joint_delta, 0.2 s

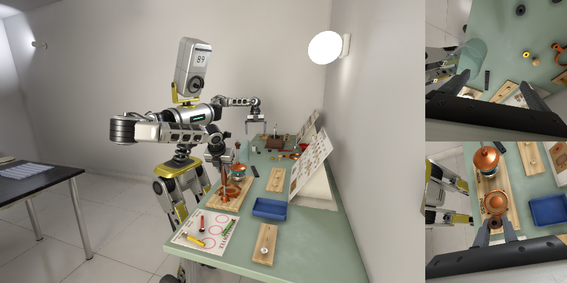R joints 104 57 -110 121 -63 59 -51, 343 -118 965, -14 48 -86, 96 27 0, 26. L joints 80 127 -78 121 -69 84 -66, 204 472 994, 14 -23 -96, 86 50 0, 109. Torso joints 405. Base. Camera 818 -798 1314, -59 76 -26, 80 60 -5

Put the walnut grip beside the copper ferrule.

R458489461491454445486474 L500500495500498496499500 T502 B500500500
